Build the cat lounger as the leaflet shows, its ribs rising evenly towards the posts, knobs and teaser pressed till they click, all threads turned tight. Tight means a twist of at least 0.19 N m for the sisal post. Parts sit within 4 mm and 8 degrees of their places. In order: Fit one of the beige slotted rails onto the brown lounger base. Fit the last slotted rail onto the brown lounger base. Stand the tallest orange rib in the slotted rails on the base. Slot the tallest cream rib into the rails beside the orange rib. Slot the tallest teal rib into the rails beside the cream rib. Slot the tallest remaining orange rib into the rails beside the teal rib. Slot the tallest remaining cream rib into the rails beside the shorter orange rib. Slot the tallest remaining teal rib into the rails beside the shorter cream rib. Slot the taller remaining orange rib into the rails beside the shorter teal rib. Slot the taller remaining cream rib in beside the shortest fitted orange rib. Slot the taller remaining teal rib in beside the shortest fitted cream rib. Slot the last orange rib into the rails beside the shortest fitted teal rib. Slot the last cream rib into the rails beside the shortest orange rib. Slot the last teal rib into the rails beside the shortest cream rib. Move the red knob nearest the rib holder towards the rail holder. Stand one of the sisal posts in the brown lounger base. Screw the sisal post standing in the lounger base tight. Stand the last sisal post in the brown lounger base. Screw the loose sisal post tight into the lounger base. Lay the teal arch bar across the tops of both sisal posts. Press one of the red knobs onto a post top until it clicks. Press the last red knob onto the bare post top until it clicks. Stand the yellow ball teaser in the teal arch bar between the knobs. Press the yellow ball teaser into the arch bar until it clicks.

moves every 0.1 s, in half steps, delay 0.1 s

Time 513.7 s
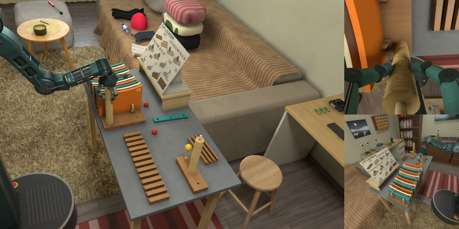C541 R444756566499600500473500404032t500475652i521512651m479512652e380714524

R501500498500584500500t500499500i501500500m500500501
Rt500499500m499501500
R501500498501488498500t500499500i501501500m499501500
R500502496501438498500t500498500i501501500m499501499
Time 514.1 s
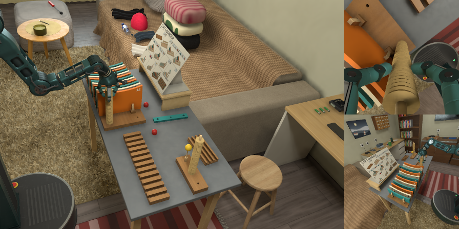C541 R444756566499600501426500433036t500473652i523513652m477513653e374716524

R500502496500410500500t500497500i502501500m498501500
R501504498500398500500t500496500i503502500m497502500
R503502499500394500500m498501500
R503502499501392498500t500504500i497498500m504498500
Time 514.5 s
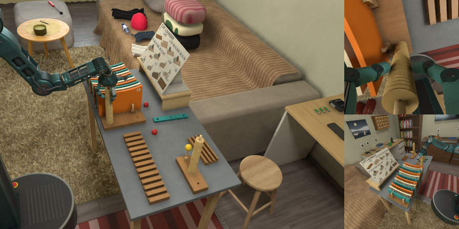C541 R444756566500600501472500404041t500470652i525514652m475514652e380714524

R503502499501392498500t500504500i497498500m504498500
R501502498502400501500t500504500i496498500m504498500
R502500497502416501500t500504500i496498500m503498500
Rt500499500i499500500m501499500
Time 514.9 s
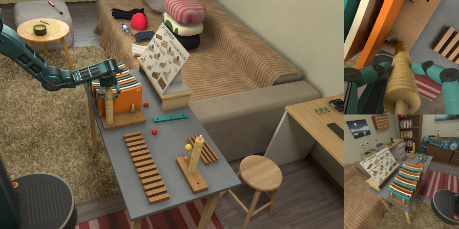C541 R444756566500600501545501411037t500473652i524514652m478513653e391707526

R503502499499512502500t500509497i488493495m513493494
R501504498499562502500t500518492i478487488m523486487
R501502498500592500500t500522489i474485484m528484482
R499502497500604500500t500521490i476486485m527484483
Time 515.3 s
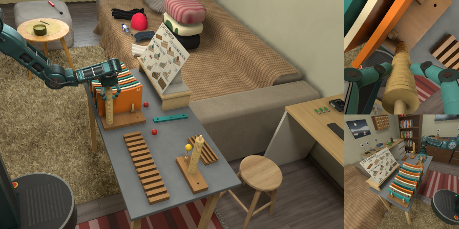C541 R444756566499600501546501411033t500474652i521512652m479512652e391707526

R501502498500606500500t500520491i477486487m526485485
R501500498500608500500i476486486m526485484
R501500498500608500500m526484484
R501500498500598500500t500511496i487493494m514492493
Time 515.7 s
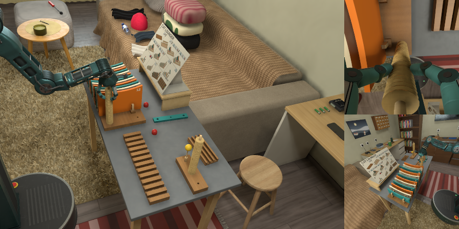C541 R444756566499600501473500404032t500475651i521512651m479512652e380714524

R501500498500584500500t500501500i500500501m501500500
R501500498500560500500t500499500i501500500m499500500
R501502498500530500500t500499500i501501500m499500500
Rt500498499i501501499m499500499
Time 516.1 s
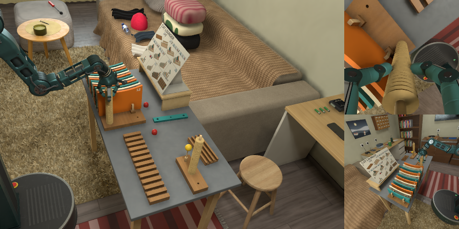C541 R444756566500600501423500436036t500473652i522513652m477513653e374716524

Rt500498499i502501499m499501499
R501502498t500497500i503502500m498501500
Rt500499500i502501500m498501500
Rt500499500i502501500m497502500
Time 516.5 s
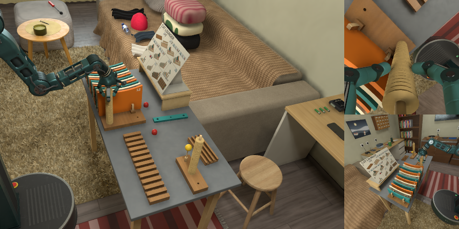C541 R444756566500600501421500438041t500470651i525514652m475514652e374716524

R498502499t500498500i502501500
Rt500498501i502501501
Ri502501501
Rt500499501
hold
R502502497500496500500
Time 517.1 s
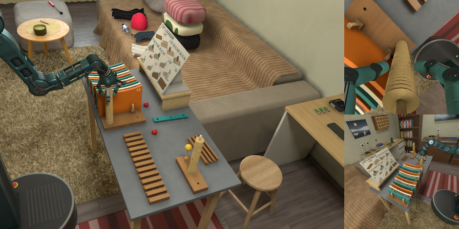C541 R444756566500600501421500438047t500468652i527516652m473516652e374716524

R502502497500472500500m499500500
R501502498500444500500
R501502498500418500500
R502502497501402498500
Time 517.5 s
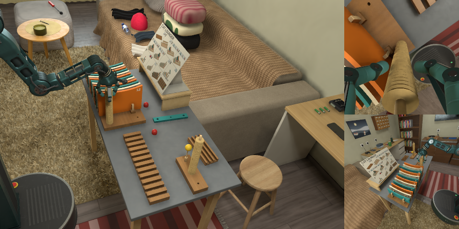C541 R444756566499600500435500424047t500468653i528516652m472516652e375716524

R504502498503396499500
R503502499503394499500t500503500i498499500m502499500
R503502499500392500500t500505500i496498500m504498500
R501502498500396500500t500505500i496498500
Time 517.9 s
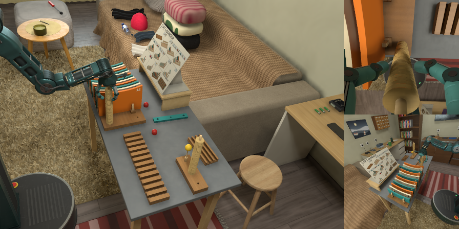C541 R444756566500600501501501400047t500468653i527516652m472516652e384712524

R503502499502408501500t500505500i496498500m504498500
R503502499502430501500t500505500i496497500m504498500
R501502498500484500500t500503500i500500499m504498500
R502502497500540500500t500504499i495497498m504498499
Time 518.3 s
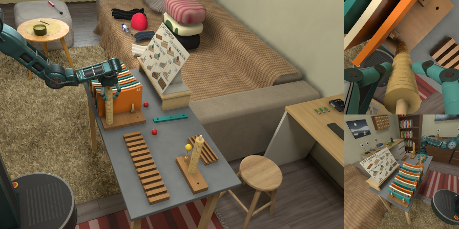C541 R444756566500600501561501421036t500475653i524514653m477513652e394705528

R500502496499580502500t500511495i486492494m513493494
R500502496499598502500t500514494i482489492m516491492
R499502497500606500500m514492493
R499500497500608500500t500514494m515492493
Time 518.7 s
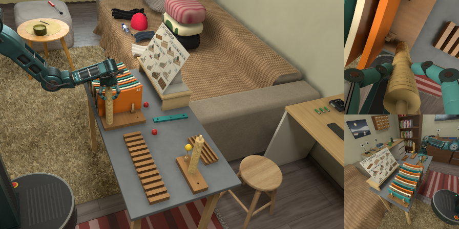C541 R444756566499600500521501402033t500476653i523513652m479512652e387710525

R500500496500608500500t500515493i482489491m516491492
R499500497500606500500t500511495i486492494m512493494
R499500497500594500500t500504498i495497498m504498498
R499500497500572500500t500499500i501500500m499500500
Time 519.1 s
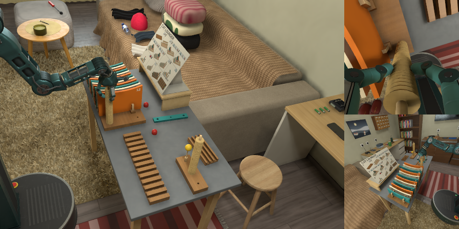C541 R444756566499600501448500415033t500476652i522513652m479512652e377715524

R499500497501518498500t500499500i501501500m499501500
R500500496501462498500t500499500i502501500m498501500
R500502496498422499500t500498500i502501500m498501500
R502502497498402499500t500495500i504502500m495503500
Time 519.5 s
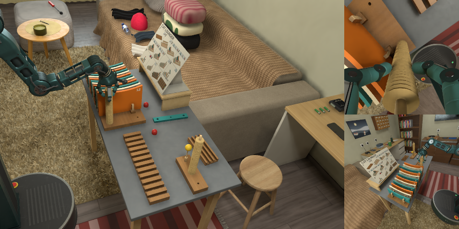C541 R444756566499600501434501425038t500473653i524514652m477513652e375716524

R501504498501394498500t500495499
R503502499503392499500t500504499i497499500m502499500
R503502499502392501500t500505500
R504500498500396500500
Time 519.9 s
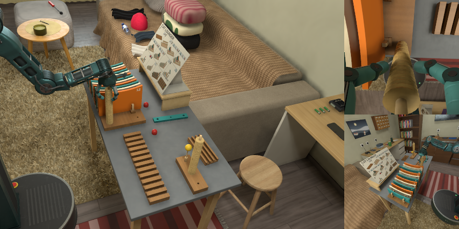C541 R444756566500600501501501400045t500469652i527515652m474515652e383712524

R504500498500408500500t500504500i496498500m503498500
R503502499502430501500t500504499i495497498m504498499
R501502498502484501500t500514494i483490492m516491493
R501502498500540500500t500521490i475486486m524486486
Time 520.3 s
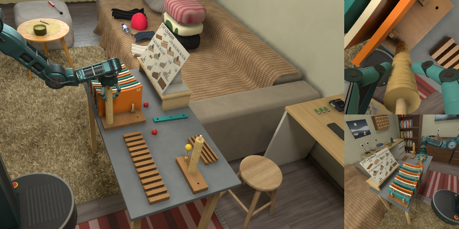C541 R444756566500600501561501421036t500474653i523513653m478513652e394705528

R499502497500580500500t500515493i481489490m518489490
R499500497500598500500t500514494i483490491m517490491
R499500497499606502500t500515494i482489491
R501500498499608502500t500517492i479488489m520488489
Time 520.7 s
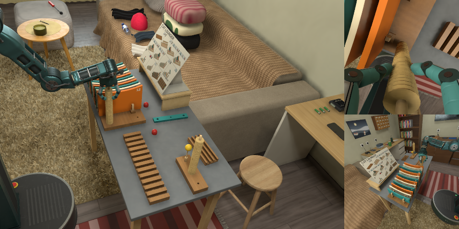C541 R444756566500600501521501402033t500475652i522513652m479512651e387710525

R499500497500610500500t500519491i477486487m522487487
R499500497501606498500t500515493i481489490m518489490
R499500497500592500500t500505498i493496497m506496497
R499500497500570500500t500499500i501500500m499500500
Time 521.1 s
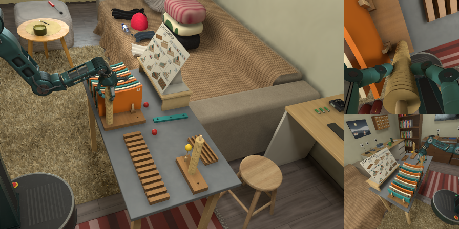C541 R444756566499600501447500415032t500475652i522513652m479512651e377715524

R499500497500516500500t500499500i501501500m499501500
R499500497501462498500t500499500i501501500m499501500
R502502497498422499500t500498500i502501500m498501500
R502502497498402499500t500497500i503502500m497502500
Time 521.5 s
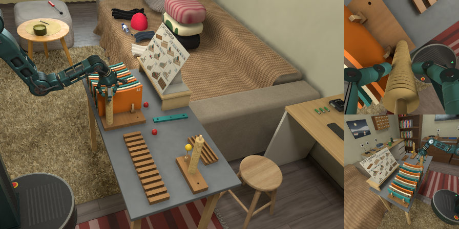C541 R444756566499600501434501424037t500473652i524514652m478513652e375716524

R502502497500394500500t500497500
R503502499503392499500t500502500i498499500m501499501
R503502499503392499500t500504500
R503502499501396498500t500504500i496498500m503498500
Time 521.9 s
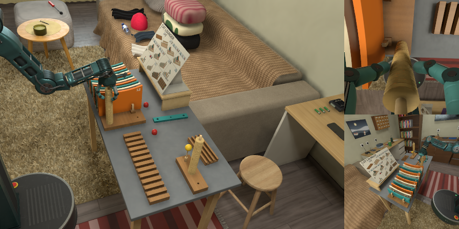C541 R444756566500600500501500400042t500470652i526515652m475514652e384712524

R504502498500408500500t500504500i496498500m504498500
R501502498500430500500t500504499i494497498m506496498
R501502498502484501500t500514494i482490491m518490491
R501502498499540502500t500516493i480488490m521488489
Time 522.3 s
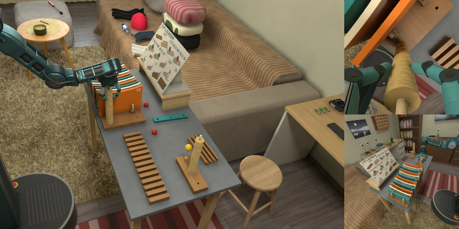C541 R444756566500600501561501421035t500474652i523513652m478513653e393705528

R501500498499580502500t500513494i482490491m519489490
R501500498500598500500i483490492m518490491
R500500496502606501500t500513494i482490491m519489490
R499500497500608500500t500515493i480488489m521488488
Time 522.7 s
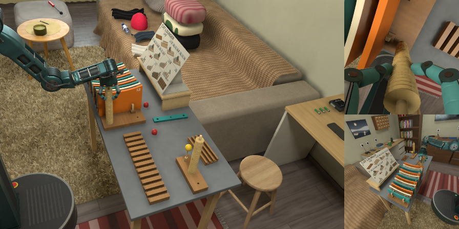C541 R444756566499600500521501402033t500476652i522513652m479512652e387710525

R499500497500608500500t500517492i477487487m524486486
R499500497500604500500t500514494i481489491m519489490
R500500496500592500500t500505498i493496497m507496497
R499500497500570500500t500499500i501500500m499500500
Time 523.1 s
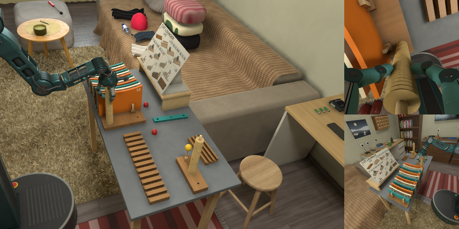C541 R444756566499600501448500415032t500476651i522513651m479512652e377715524

R499500497500518500500t500499500i501501500m499501500
R500500496498462499500t500498500i501501500m499501500
R500502496498420499500t500498500i501501500m498501500
R502502497501402498500t500497500i503502500m497502500
